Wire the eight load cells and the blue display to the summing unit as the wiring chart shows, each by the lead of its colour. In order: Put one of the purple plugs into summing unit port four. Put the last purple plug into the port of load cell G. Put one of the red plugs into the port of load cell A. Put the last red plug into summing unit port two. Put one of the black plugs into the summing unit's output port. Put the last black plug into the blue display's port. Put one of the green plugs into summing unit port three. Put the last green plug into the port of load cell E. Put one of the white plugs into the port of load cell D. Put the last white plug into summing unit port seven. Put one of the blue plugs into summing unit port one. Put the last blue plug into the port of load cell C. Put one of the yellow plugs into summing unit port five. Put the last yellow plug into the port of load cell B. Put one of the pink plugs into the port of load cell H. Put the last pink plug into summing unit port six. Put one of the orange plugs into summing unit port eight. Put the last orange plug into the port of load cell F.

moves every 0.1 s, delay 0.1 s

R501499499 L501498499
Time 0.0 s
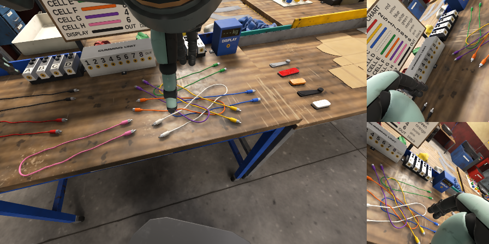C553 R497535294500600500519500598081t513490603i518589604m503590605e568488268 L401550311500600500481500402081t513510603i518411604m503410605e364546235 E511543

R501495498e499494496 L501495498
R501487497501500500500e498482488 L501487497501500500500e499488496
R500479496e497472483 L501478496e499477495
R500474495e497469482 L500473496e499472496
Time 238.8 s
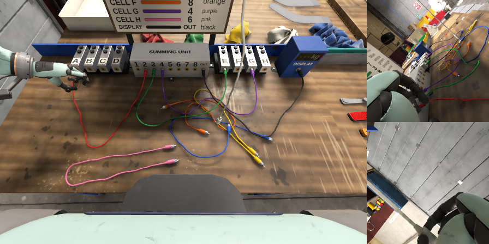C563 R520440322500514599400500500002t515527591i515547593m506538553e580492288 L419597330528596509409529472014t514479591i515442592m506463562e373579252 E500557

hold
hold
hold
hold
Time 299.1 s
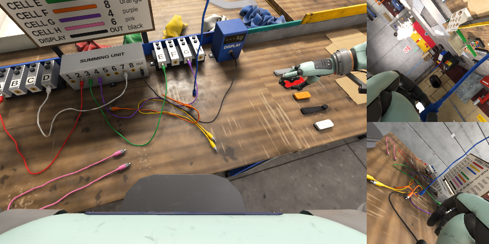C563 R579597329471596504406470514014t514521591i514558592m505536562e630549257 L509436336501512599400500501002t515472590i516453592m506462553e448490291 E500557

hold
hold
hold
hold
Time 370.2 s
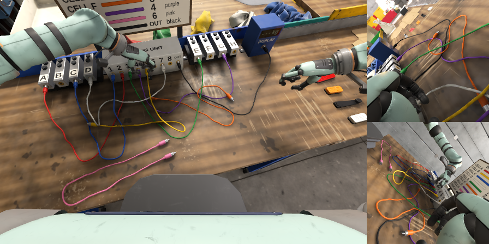C563 R578597329470595504406470514014t514521591i514558592m505536562e630548256 L461609355499600500403499476013t514479590i515442592m506464563e394555297 E500557

B500548546
B500554551
B500554551
B499549547
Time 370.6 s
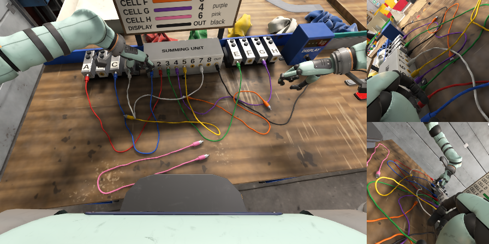C563 R579596328471596504405471514014t514521591i514558592m505536562e635548253 L462610355500600499403500476013t514479590i515442592m506464563e399555296 E500557

B499539538
B500525524
B500510510
hold
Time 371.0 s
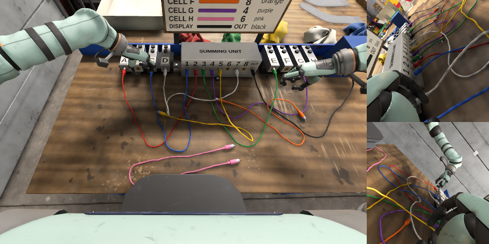C563 R580596329471596504405471514014t514521591i514558592m505536562e634548256 L464609355500600500403500476013t514479590i515442592m506464563e398555297 E500557

hold
hold
hold
hold
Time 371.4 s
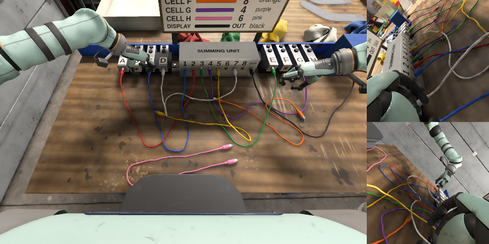C563 R579597329470595504406470514014t514521591i514558592m505536562e630549257 L462609355499600500403499476013t514479590i515442592m506464563e393555296 E500557

hold
hold
hold
hold
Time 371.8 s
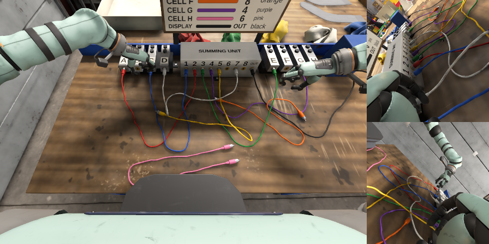C563 R579596329471596504406470514014t514521591i514558592m505536562e631549257 L462609355500600500403500476013t514479590i515442592m506464563e395555296 E500557

L501496491500494500500
L503494482500486500500
L506492473500479500500
L508490466500475500500
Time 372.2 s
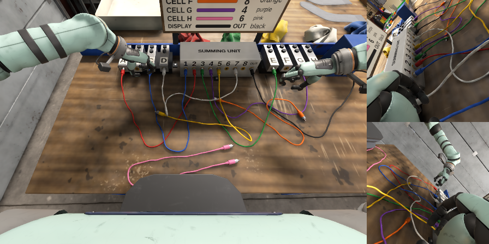C563 R579597329471596504406470514014t514521591i514558592m505536562e631549256 L464608350499600500407499462013t514479590i515442592m506464563e391552294 E500557

L510489463500473500500
L510489463500472500500
L510489463500471499500
L509492465500472499500
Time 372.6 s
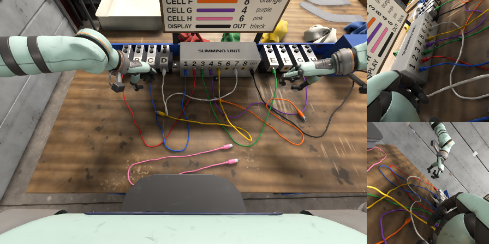C563 R579597329471595504406470514014t514521591i514558592m505536562e631549257 L468604335499600500430499429013t514479590i515442592m506464563e386544289 E500557

L508506471500476499500
L506520478499482499500
L503525488499490500500
L500523495
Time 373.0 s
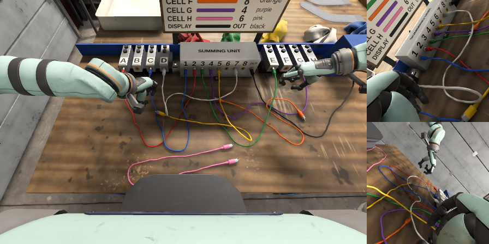C563 R579597329471596504406470514014t514521591i514558592m505536562e631549257 L471608324500600500456500410013t514479590i515442592m506464563e388548291 E500557

L499513498
hold
hold
hold
L503509500500498500500
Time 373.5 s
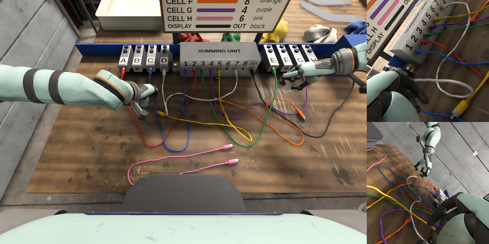C563 R579597329471596504406470514014t514521591i514558592m505536562e631549257 L471614323500600500457499410013t514479590i515442592m506464563e389553292 E500557

L507519501500496500500
L510525501501495499500
L509527501501495499500
L507523500500496500500
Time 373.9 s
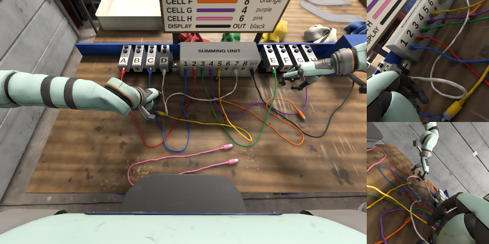C563 R579597329471596504406470514014t514521591i514558592m505536562e631549257 L474621324500600500462500408013t514479590i515442592m506464563e392559294 E500557

L504517498
L503513498
L502512498
L503507497
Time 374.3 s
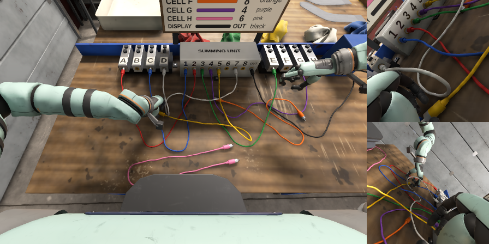C563 R579597329471596504406470514014t514521591i514558592m505536562e631549257 L476630324500600499465499406013t514479590i515442592m506464563e396567294 E500557

L504502497
L503500498
hold
hold
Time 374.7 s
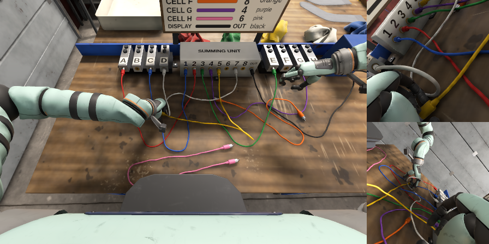C563 R579597329471596504406470514014t514521591i514558592m505536562e631549257 L478632323500600500465500406013t514479590i515442592m506464563e398569294 E500557

Lt500497500i500503500
Lt500495500i500505500
Li500505500
Li500505500
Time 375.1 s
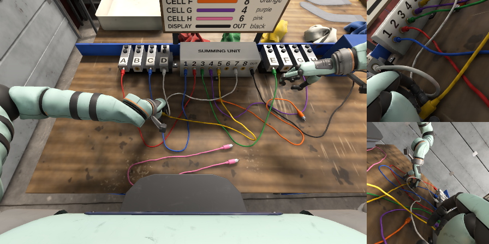C563 R579597329471596504406470514014t514521591i514558592m505536562e631549257 L478632323500600500465500406010t514477590i515445592m506464563e398569294 E500557

Li500505500
Lt500499500i501505500
Lt500498500i501505500
Lt500497498i501505497m500500499
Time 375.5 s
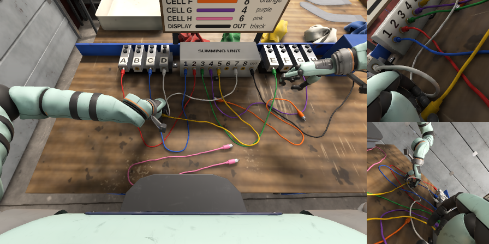C563 R579597329471596504406470514014t514521591i514558592m505536562e631549257 L478632323500600500465500406005t514474591i515450592m506464563e398569294 E500557

Lt501488494i502512492m500500498
Lt503481489i504518487m500500497
Lt503479488i503519486
Lt503480489i501518487m500500497
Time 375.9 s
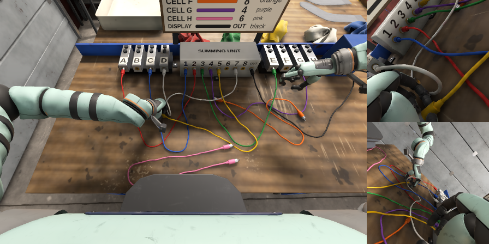C563 R579597329471596504406470514014t514521591i514558592m505536562e631549257 L478632323500600500465500406002t514472590i519452591m506464561e398569294 E500557

Li503519487m500500497
Li504519486
Lt504480488i504520485m500500497
hold
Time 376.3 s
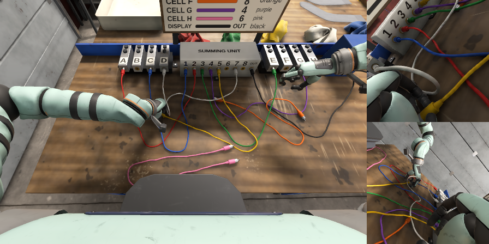C563 R579597329471596504406470514014t514521591i514558592m505536562e631549257 L478632323500600500465500406002t513472590i516452592m506464557e398569294 E500557

hold
Lm500500498
hold
L500497499
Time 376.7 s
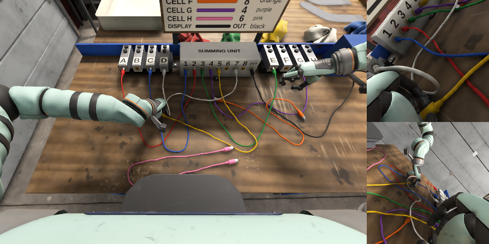C563 R579597329471596504406470514014t514521591i514558592m505536562e631549257 L478632323500600500465500406001t513472590i516452592m506464555e398569294 E500557

L500491499t504479488m500499499
L499485499
L499480499e499486504
L499477499e499483505
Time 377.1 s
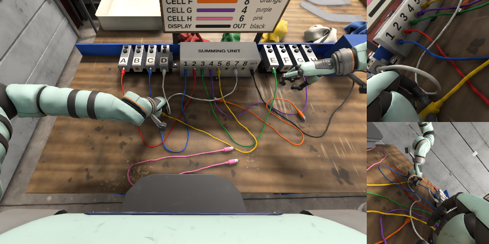C563 R579597329471596504406470514014t514521591i514558592m505536562e631549257 L478629323500600500465500406002t513472590i516452592m506463554e397568295 E500557

L499479499e499486503
L499484499e499490502
L499490499e500494502
Le500499501
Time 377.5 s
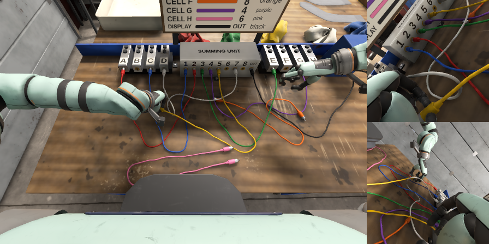C563 R579597329471596504406470514014t514521591i514558592m505536562e631549257 L478621323500600500465500406002t513472590i516452592m506463553e397562296 E500557

hold
hold
hold
L498499500
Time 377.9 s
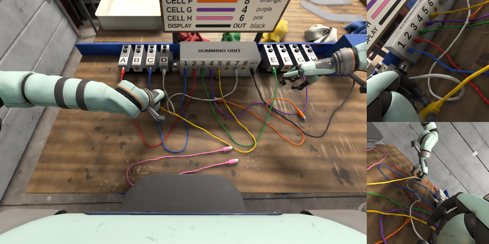C563 R579596329471596504406470514014t514521591i514558592m505536562e631548257 L478620323500600500465500406002t513472590i516452592m506463553e396561296 E500557

L494498503500506500500
L489496508500513500500
L483495513500521500500
L479494517500526499500
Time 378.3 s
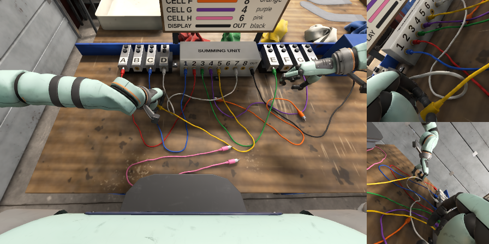C563 R579596329471595504406470514014t514521591i514558592m505536562e631548257 L476620325499600500456499410002t513471590i516452592m506463553e393559294 E500557

L477493518500528499500
L477493518500529499500
L476493519500529500500
L476492521500528500500
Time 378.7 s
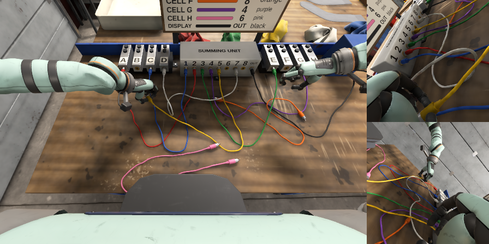C563 R579596329471596504406470514014t514521591i514558592m505536562e631548257 L467618333499600499423499436002t513471590i516452592m506463553e386548289 E500557

L477492522500528499500
L477493521500529499500
L478496520500529499500
L481500520500526499500
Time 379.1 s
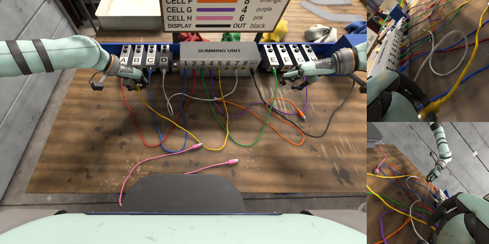C563 R579596329471596504406470514014t514521591i514558592m505536562e631548257 L456615343499600500404499473001t513471590i516452592m506463553e386547289 E500557

L488507518500517500500
L496512515501507500500
L499509508
hold
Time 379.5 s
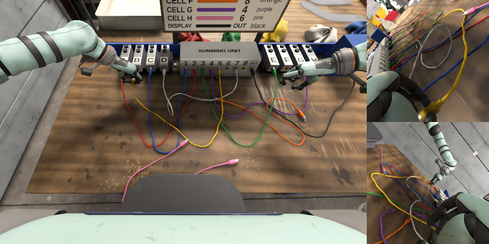C563 R579596329471596504406470514014t514521591i514558592m505536562e631548256 L451618351501600500400501500001t513471590i516452592m506463553e392554293 E500557

hold
hold
L489500492e494496495
L479502484
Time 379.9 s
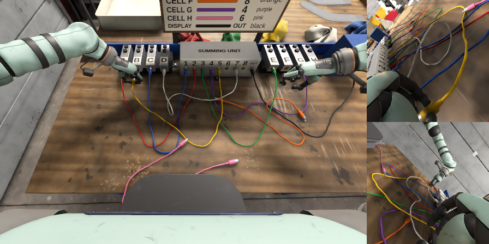C563 R579596329471596504406470514014t514521591i514558592m505536562e631548257 L451619352500600500400500499002t513471590i516452592m506463553e392555294 E500557

L471502477500501500500
L466503474
L467505475
L472509478
